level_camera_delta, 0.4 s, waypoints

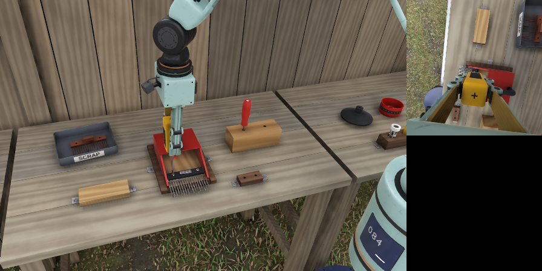R -69 663 812, -4 100 -2, -31 1 95, 41. Base. Camera 825, 2 61 79, 100 -3 0

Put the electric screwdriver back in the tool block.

R501490500500495500491 B500500500
